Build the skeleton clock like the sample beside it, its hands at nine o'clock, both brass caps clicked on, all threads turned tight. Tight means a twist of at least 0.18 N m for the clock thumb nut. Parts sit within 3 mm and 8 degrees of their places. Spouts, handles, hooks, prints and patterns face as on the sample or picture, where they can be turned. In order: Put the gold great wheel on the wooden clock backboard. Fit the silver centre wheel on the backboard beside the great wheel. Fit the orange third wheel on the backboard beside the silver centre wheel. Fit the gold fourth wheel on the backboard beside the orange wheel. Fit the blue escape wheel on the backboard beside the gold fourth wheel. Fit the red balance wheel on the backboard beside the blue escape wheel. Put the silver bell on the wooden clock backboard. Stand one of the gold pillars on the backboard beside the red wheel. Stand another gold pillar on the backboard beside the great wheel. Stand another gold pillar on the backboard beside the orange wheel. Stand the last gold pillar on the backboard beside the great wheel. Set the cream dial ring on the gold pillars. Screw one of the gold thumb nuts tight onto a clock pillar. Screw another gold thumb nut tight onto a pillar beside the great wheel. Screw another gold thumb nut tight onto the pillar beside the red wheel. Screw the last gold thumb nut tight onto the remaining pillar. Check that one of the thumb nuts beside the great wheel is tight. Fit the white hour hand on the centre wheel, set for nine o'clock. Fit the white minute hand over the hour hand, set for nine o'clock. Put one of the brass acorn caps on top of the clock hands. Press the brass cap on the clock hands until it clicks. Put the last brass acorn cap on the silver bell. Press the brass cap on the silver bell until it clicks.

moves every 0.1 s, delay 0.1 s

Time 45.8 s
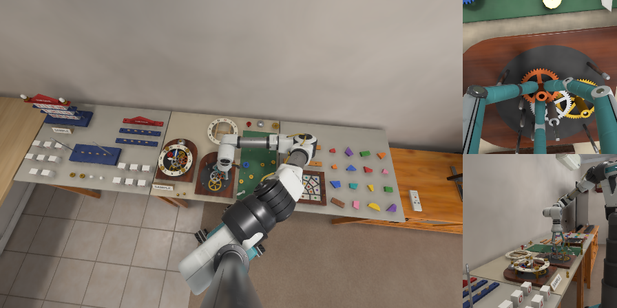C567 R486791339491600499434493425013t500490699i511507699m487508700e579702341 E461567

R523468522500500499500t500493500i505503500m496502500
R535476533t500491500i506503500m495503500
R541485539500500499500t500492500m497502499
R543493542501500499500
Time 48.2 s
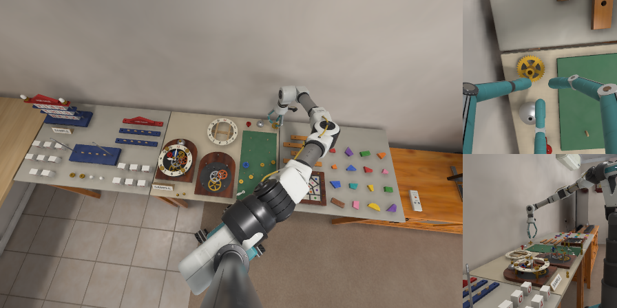C567 R572788426499600501434500425028t500480699i517511699m483511699e590680342 E461567

R506503504
hold
hold
hold
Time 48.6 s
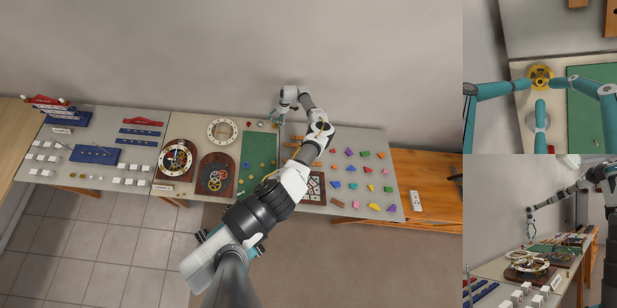C567 R574790428500600501434501425028t500480699i517511699m483511699e587684344 E461567

R500506498501500500500
R501514498
R501520497
R500519498
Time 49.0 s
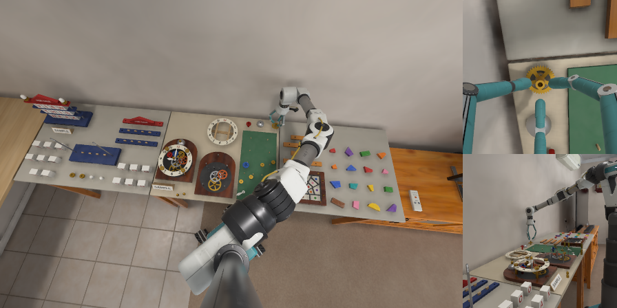C567 R575794428500600502434502425028t500480699i517511699m483511699e587685344 E461567

R499515498
R499511498
hold
hold
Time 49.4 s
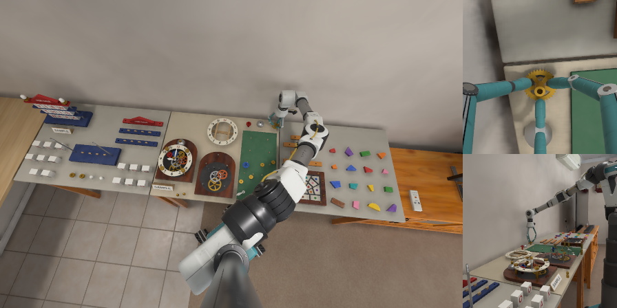C567 R575800428500600502434501425028t500480699i517511699m483511699e583690344 E461567

hold
Rt500502500i498499500m501499500
R500498498t500505500i497498500m503497500
Ri497498500
Rt500505500i497498500m503498500
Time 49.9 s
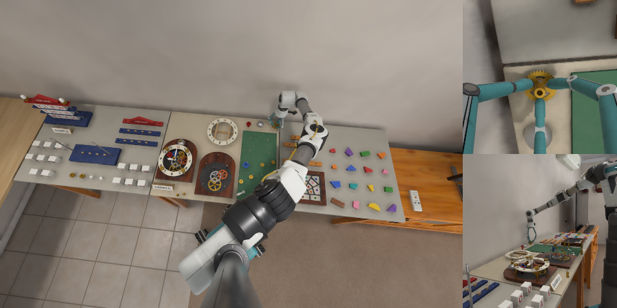C567 R575800428500600502434502425021t500484699i515509699m485508699e583690344 E461567

Rt500505500i497498500m503498500
Rt500505500i497498500m503498500
Rt500505500i497498500m503498500
Rt500505500i497498500m503498500
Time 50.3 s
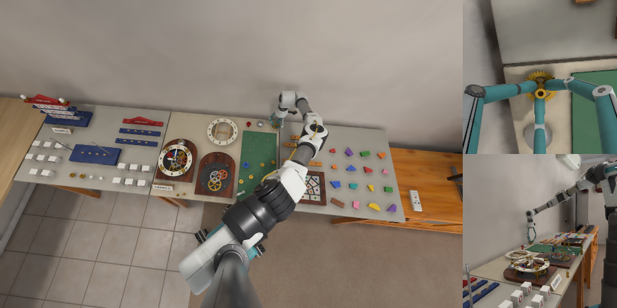C567 R575800428500600502434502425013t500489699i512507699m488507699e583690344 E461567

Rt500501500i499499500m501500500
Rt500504498i494496498m506497498
Rt500505497i493496497m507496497
Rt500506498i492495497m508495497
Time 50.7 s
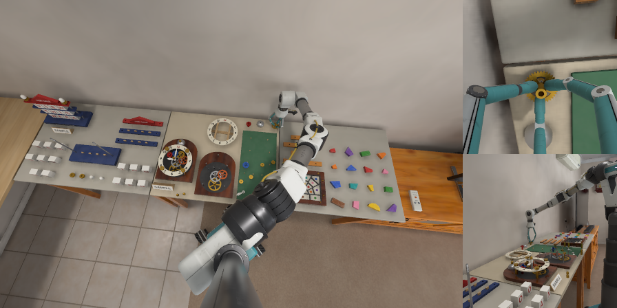C567 R575800428500600502434502425011t500490699i511507699m489507699e583690344 E461567

hold
Ri493496498
hold
hold
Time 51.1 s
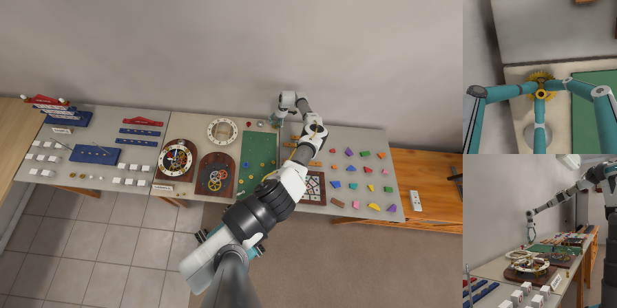C567 R575800428500600502434502425011t500491699i511506699m489506699e583690344 E461567

hold
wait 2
R500497498
hold
hold
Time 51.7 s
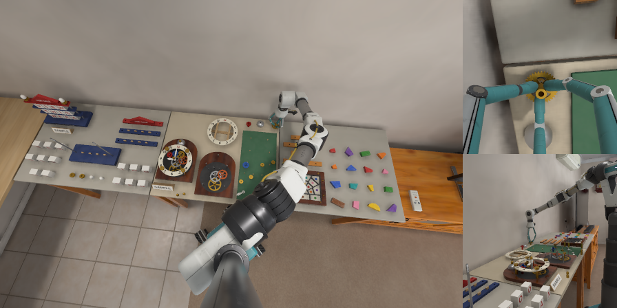C567 R575800428500600502434502425011t500491699i511506699m489506699e583690344 E461567

R498489496t500509497i488494495m512494496
R494481493501498500500t500512496i484492494m516491494
R483475484501496500500i484492493
R470475473500494500500m517491493
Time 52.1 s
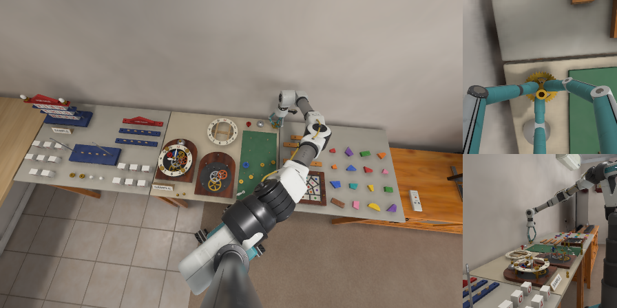C567 R573797427500600503435502424009t500492699i510506699m489506699e585687343 E461567

R458478463500492500500
R452482457500490500500
R450486455499489501500
R449488455499489501500
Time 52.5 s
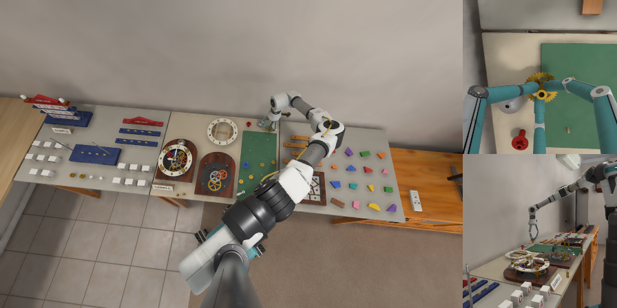C567 R559790415501600503444503417009t500492699i510506699m489506699e594677340 E461567

R449489455499489501500
R448490455499488500500
R449490455499488500500
R448490455499487500500
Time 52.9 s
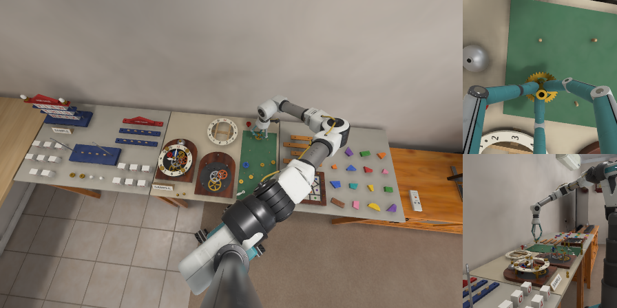C567 R538786397500600503458503409009t500492699i510506699m489506699e596672340 E461567

R449490455499487501500
R449489456500487501500
R449490456500488500500
R449490455499488500500i484493494m518492493
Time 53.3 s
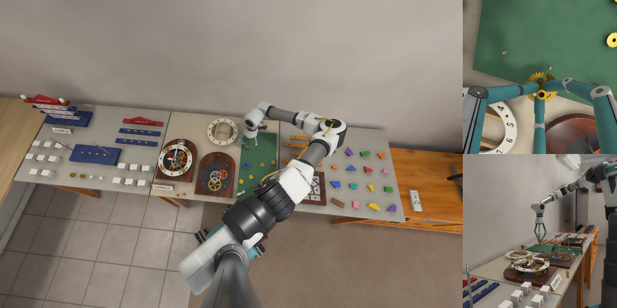C567 R520783381499600503473502404009t500492699i510506699m489506699e593676341 E461567

R448490455499488500500
R449490456499488500500
R449490456500488500500
R449491456500489500500
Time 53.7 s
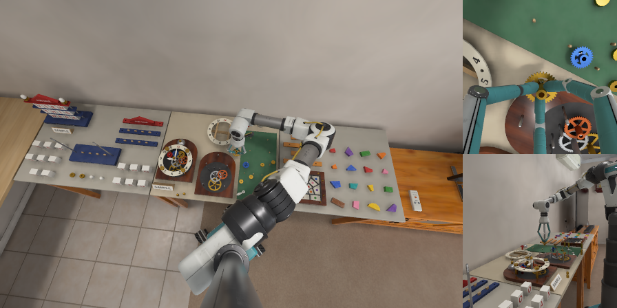C567 R502780366499600502488502401009t500492699i509507699m489507699e586687344 E461567

R449494455500490500500e468532508
R451497457500490500500e465531508
R460502465500492500500
R471507474500494500500
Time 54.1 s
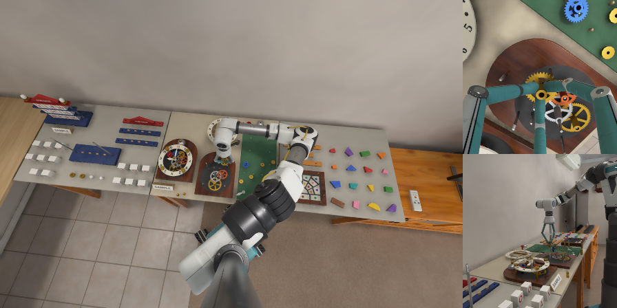C567 R485779351499600502500502400009t500492699i509507699m489507699e574699347 E461567

R483507485
R491505491
hold
hold
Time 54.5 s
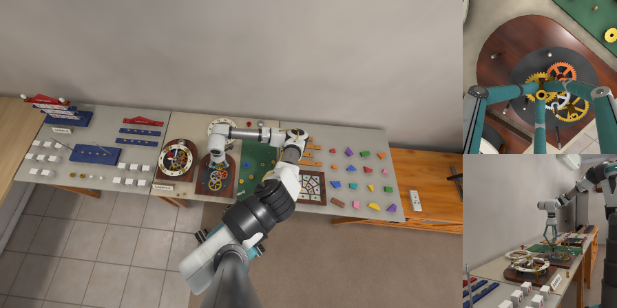C567 R480781348499600502503502400009t500492699i509507699m489507699e570703347 E461567

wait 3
R500499499
R500500499
hold
hold
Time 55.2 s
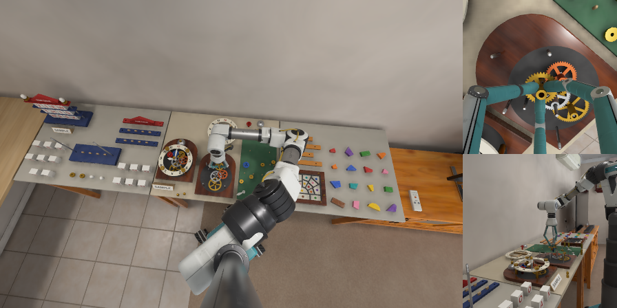C567 R480782348499600502502502400009t500492699i509507699m489507699e570703347 E461567

hold
R500502500499493500500
R499505501497487501500
R500507501497488501500
R500507500498492500500
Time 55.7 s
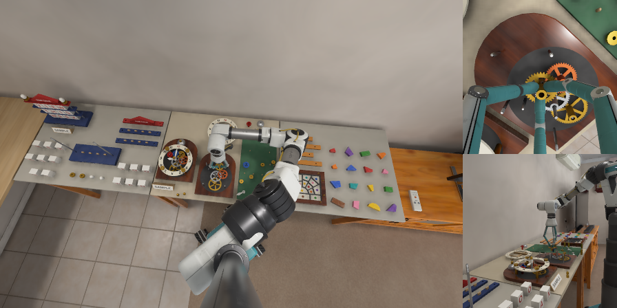C567 R480783348498600500510500400009t500492699i509507699m489507699e570703347 E461567

R500509499
R499511498
R500516498
R500521499
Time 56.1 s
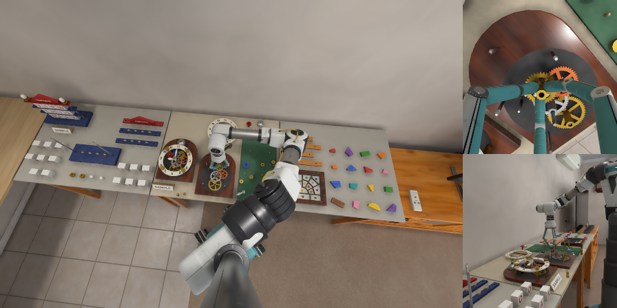C567 R480787348499600498517498401009t500492699i509507699m489507699e569704346 E461567

R500520499
R500516498t499510497
R500509498
hold
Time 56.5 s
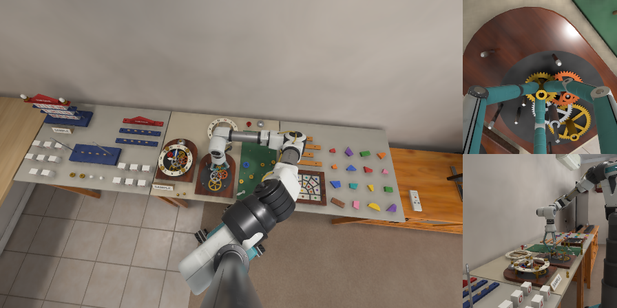C567 R480794348499600498516498401009t500492699i509507699m489507699e569707345 E461567

hold
hold
Rt499507497i489494496m514494495
R500495499t500502499i496498499m505498499
R501483499t500499500i501500500m499500500
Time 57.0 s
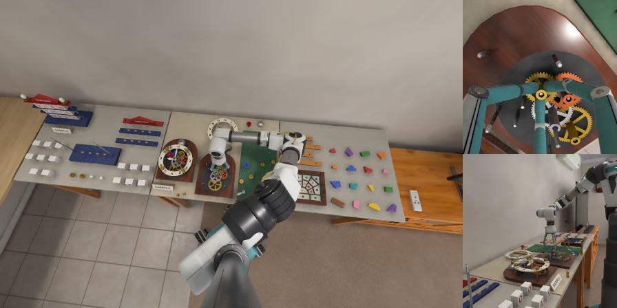C567 R480795348498600498516499401009t500492699i510507699m489507699e569707345 E461567

R506472500t500499500i501501500m499501500
R523469502t500498500i502501500m499501500
R543474505t500498500m499501499
R559483508501500499500t500493500i505503500m497501499
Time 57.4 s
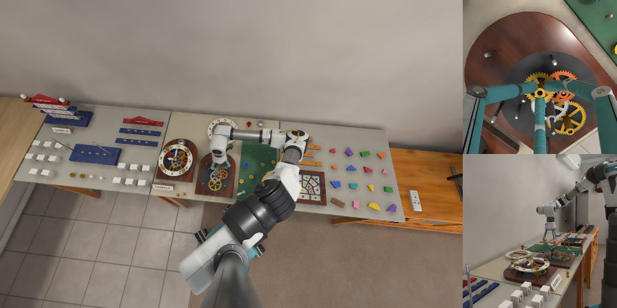C567 R483787348498600498517499401014t500490699i511508699m485509700e573702346 E461567

R565492509t500491500i506503500m495503500
R565499509t500492500i505502500m497502500
R563504509500500499500
R552509507
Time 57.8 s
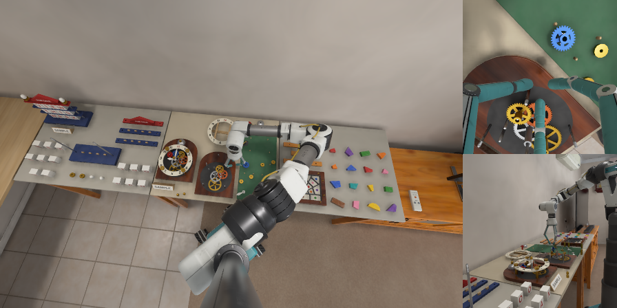C567 R508784353499600500517500401028t500480699i517511699m482511699e593679342 E461567

R540512505501500499500
R522509502
R509504500
hold
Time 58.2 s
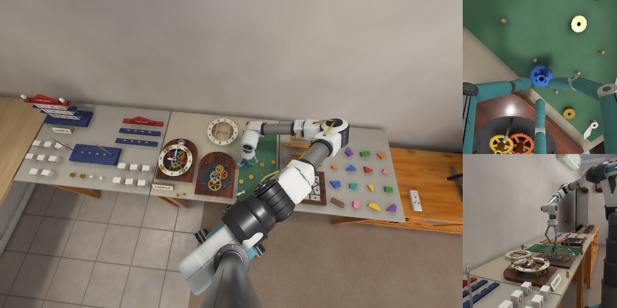C567 R521788355500600500516500401028t500480699i517511699m482511699e597671340 E461567

hold
hold
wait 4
R499510499
R500521499
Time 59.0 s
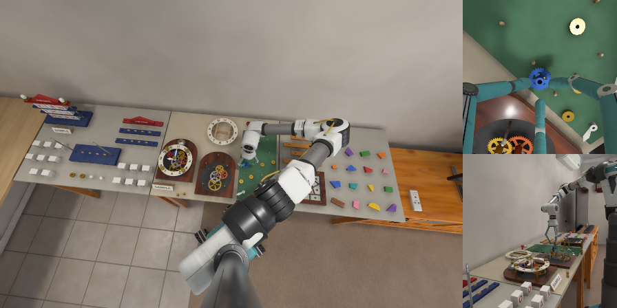C567 R521788355500600500516500401028t500480699i517511699m482511699e597672340 E461567

R500526499
R501521499
R500512498
hold
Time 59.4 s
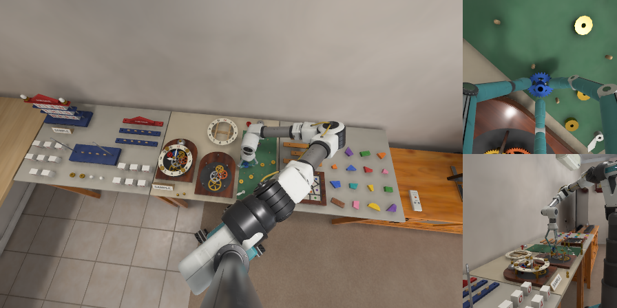C567 R521796355500600500516500401028t500480699i517511699m482511699e595678339 E461567

hold
hold
Rt500503500i498498500m502499500
Rt500505500i496497500m504497500
hold
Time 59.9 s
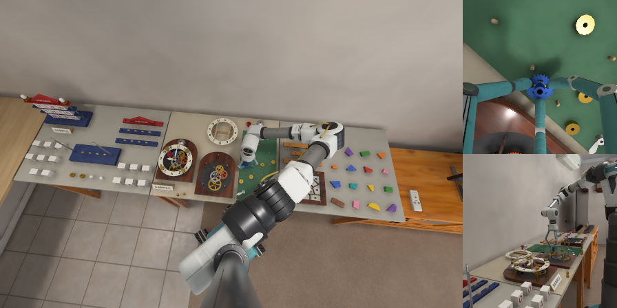C567 R521797355500600500516500401026t500481699i517510699m483510699e595678340 E461567

Rt500505500i496498500m504497500
Rt500505500i496498500m504498500
Rt500505500i496498500m504498500
Rt500505500i496497500m504498500
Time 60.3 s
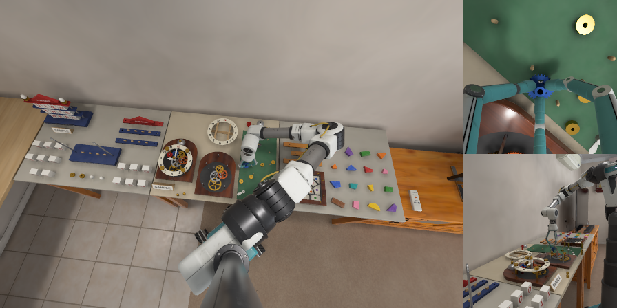C567 R521797355500600500516500401013t500488699i512507700m488507699e595678340 E461567

Rt500499500i500499500m500500501
Rt500504498i494496498m505497498
Rt500506498i492495497m507496497
Rt500507498i492496497
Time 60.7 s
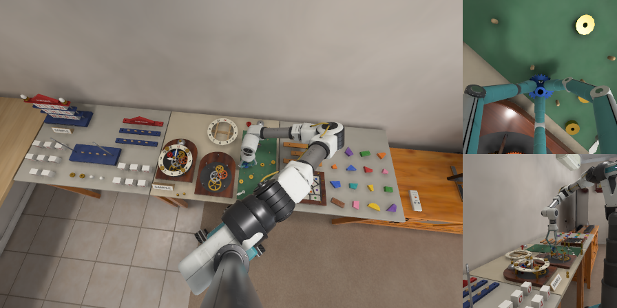C567 R521797355500600500516500401011t500489699i511506700m490506699e595678340 E461567

hold
hold
R499491499500502500500t500508497i488492495m511494496
R497482499500505500500t500511496i484490493m515492494
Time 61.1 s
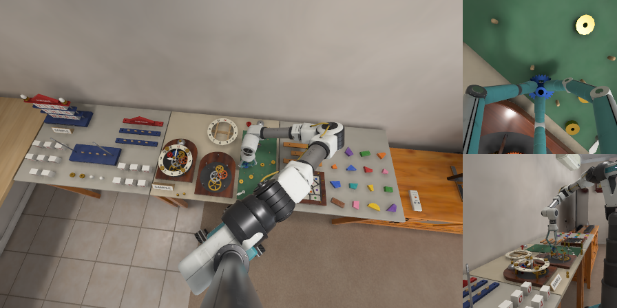C567 R521797355500600500516500401010t500490699i510507700m490506699e595677339 E461567

R490469498500513500500t500512496
R480461496500521500500t500511496i483490493m515492494
R466459494499530500500
R454462493499537500500
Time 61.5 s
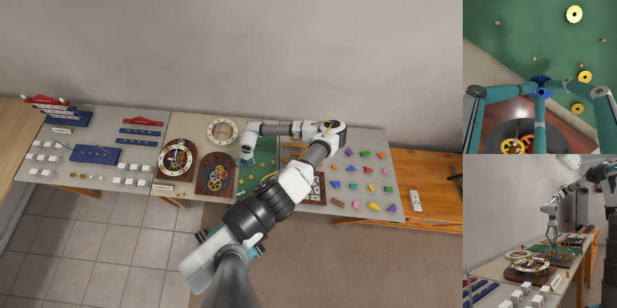C567 R516786354500600500498500400009t500491699i510507700m491505699e595675340 E461567

R445469493500541500500
R440475492500543499500e463546513
R438480492500543499500e454548514
R437484492500543500500
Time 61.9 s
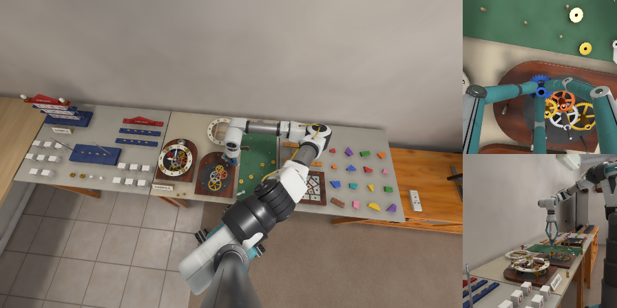C567 R497776352500600500450500414009t500491699i510507700m491505699e586687344 E461567

R438493492500541500500
R442503491500538500500
R458514493501530500500m516493493
R476521495501522500500
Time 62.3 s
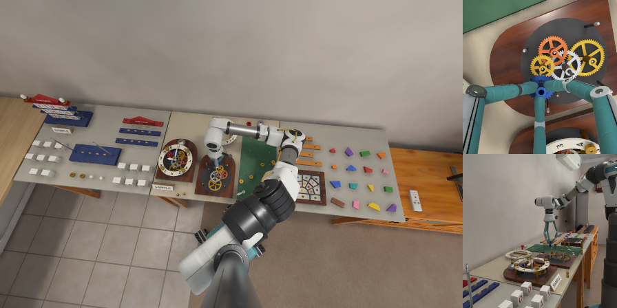C567 R474776349500600499413500451009t500491699i510507700m491505699e563708347 E461567

R490518498501513500500
R497511498500507501500
hold
hold
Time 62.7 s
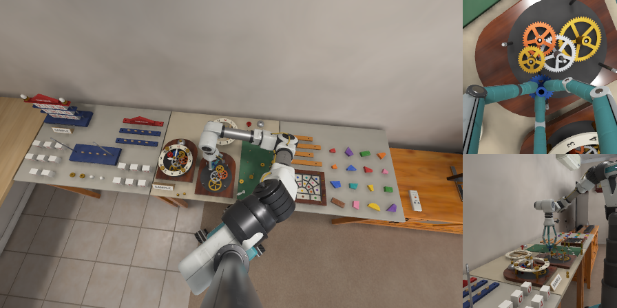C567 R472781349500600499407499463009t500491699i511506700m491506699e561711346 E461567

R500499499501500500500
hold
hold
R500501499498504499500
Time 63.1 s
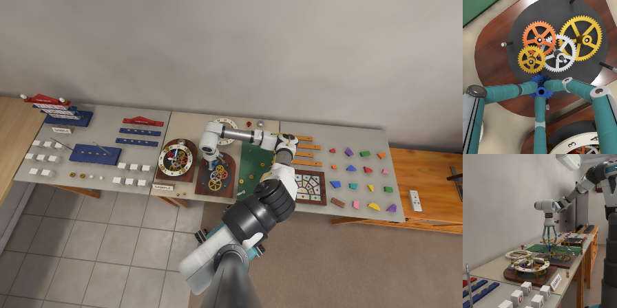C567 R472781349500600500407500463009t500491699i511506700m491506699e561711346 E461567

R500504500496507499500
R500507500497508499500
R500508500498505499500
R500509498
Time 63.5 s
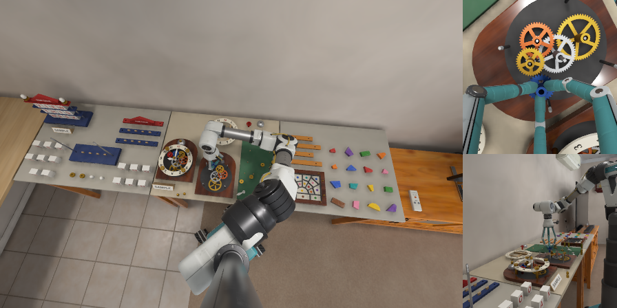C567 R472783349501600497405500470009t500491699i511506700m491506699e560712345 E461567

R500511498t500510497i483490492m515494494
R500516498
R500521499
R500521499
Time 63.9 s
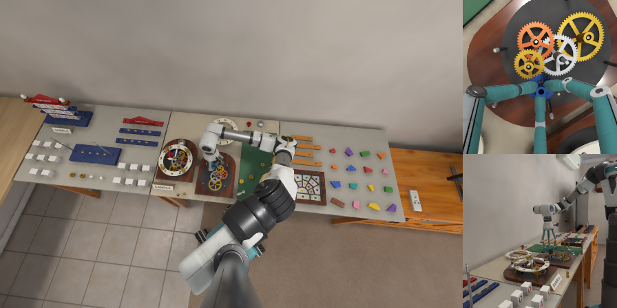C567 R472789349501600496404500471009t500490699i511506699m491506699e560714343 E461567

R500517499
R500509499
hold
hold
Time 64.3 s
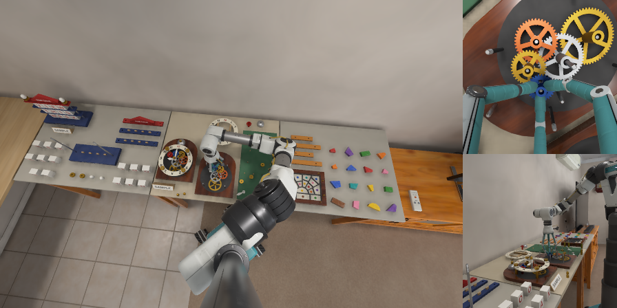C567 R472794349501600496404500471009t500490699i511506699m491506699e560716342 E461567

hold
R499498498t500508498i487493495m511495496
R500495499t500503499i495497498m504498498
R501485501t500499500i501500500m499500500
R505476507t500499500i501501500m499501500
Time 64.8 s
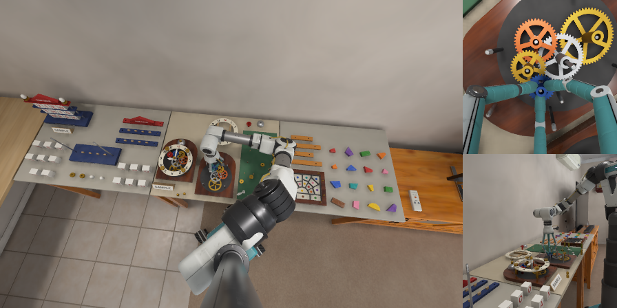C567 R472792349501600496404500471011t500490699i512507700m490506699e560715343 E461567

R515476521t500498500i501501500m499501500
R526481536t500497500i501500499m498501500
R533488547501500500500t500493500i503502499m495503500
R536493550t500488500i509505500m490505500
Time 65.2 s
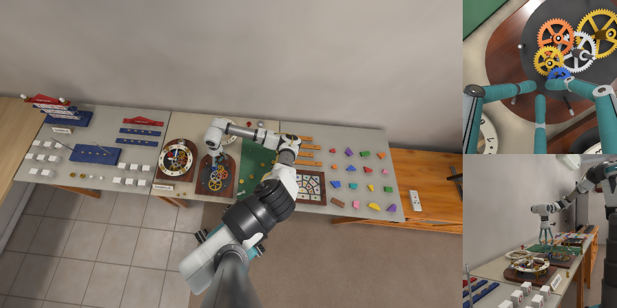C567 R480786361501600496404500471017t500486699i514508699m488508699e566708345 E461567

R537497551t500485500i513507500m486507500
R537499551501500500500t500488500i509505500
R536500551i505503500
R536500550
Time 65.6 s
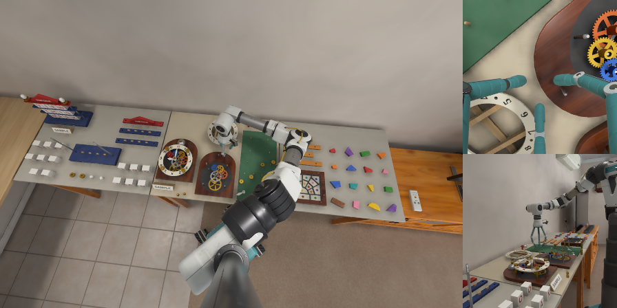C567 R491785377501600497404500471046t500471699i526515699m475514699e572703346 E461567

R537500551502500500500
R537499551
R537499551
R536500551
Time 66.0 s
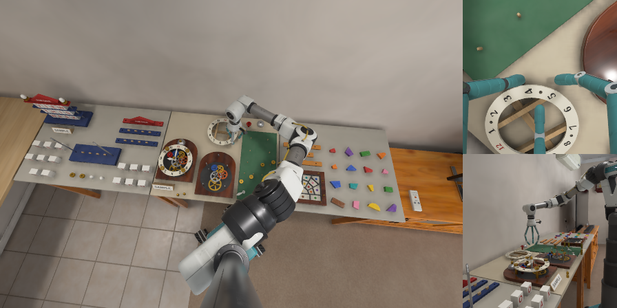C567 R505786396501600498404500471047t500470699i526515699m474515699e576698346 E461567

R536500551502500501500
R536501551
R537502550
R535504548
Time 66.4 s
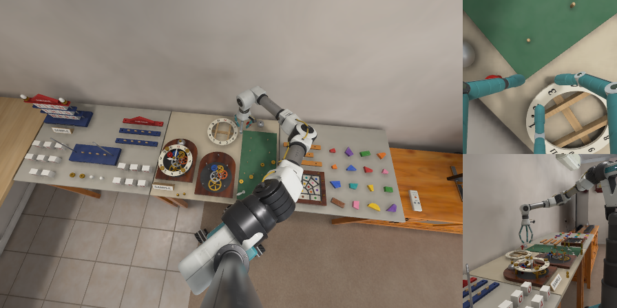C567 R519787418499600499404499471047t500470699i526515699m474515699e573695349 E461567

R529507540
R522509530502500499500
R512507516
hold
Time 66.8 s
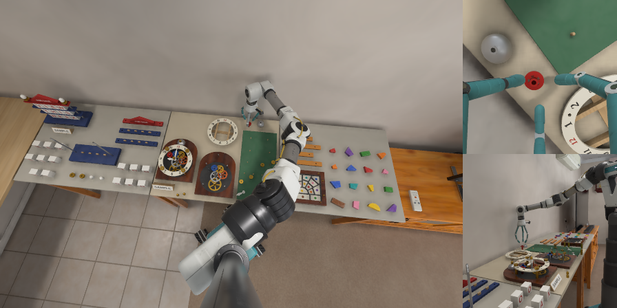C567 R528790430500600499404499471047t500470699i526515699m474515699e567696351 E461567

hold
hold
hold
hold
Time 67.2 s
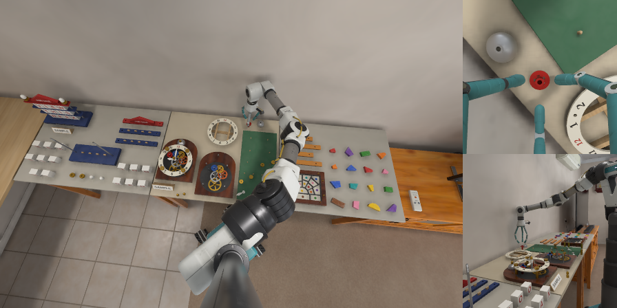C567 R528790430500600500404500470047t500470699i526515699m474515699e567696351 E461567

hold
R501498498
hold
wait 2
R499508498500509500500
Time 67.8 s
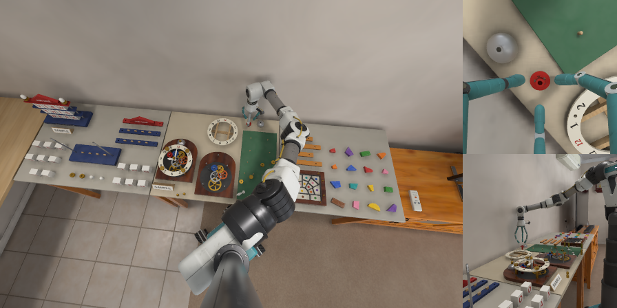C567 R528790430500600500404500470047t500470699i526515699m474515699e567696351 E461567

R499518498500516500500
R499527498500515500500
R500528498
R500524498500503500500
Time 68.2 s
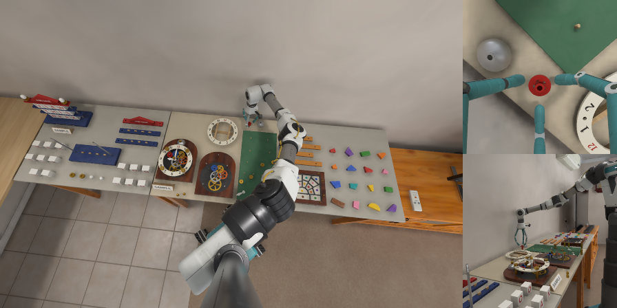C567 R528799430500600500401500486047t500470699i526515699m474515699e563700351 E461567

R500517498
R499508498
hold
hold
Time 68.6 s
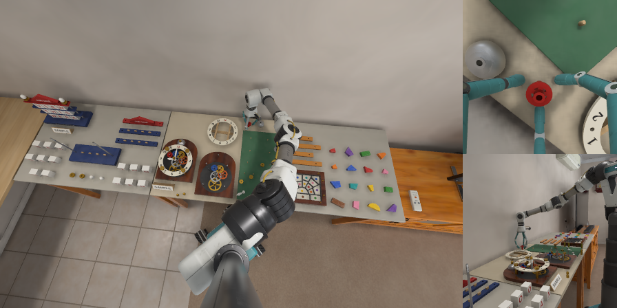C567 R528804430500600499401500486047t500470699i526515699m474515699e561702351 E461567

hold
hold
Rt500505500i496498500m504498500
hold
Rt500505500i496498500
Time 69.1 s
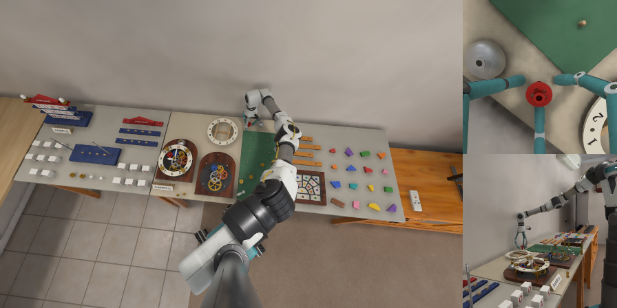C567 R528804430500600500401500486041t500474699i523514699m477513699e561702351 E461567

Rt500505500i496497500m504498500
Rt500505500i496497500
Rt500505500i496498500m504498500
Rt500505500i496498500m503498500
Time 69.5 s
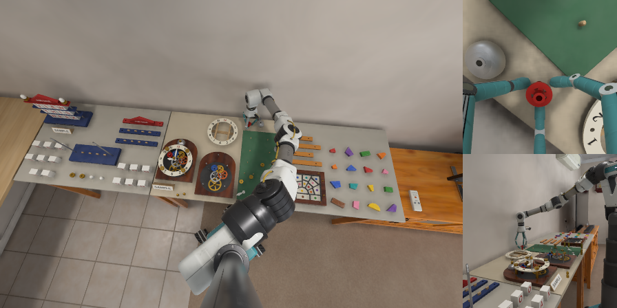C567 R528804430500600500401500486031t500479699i519511699m480511699e561701351 E461567

Rt500505500i496498500m503498500
Rt500505500i496498500m503498500
Rt500505500i496498500m503498500
Rt500505500i496498500m503498500
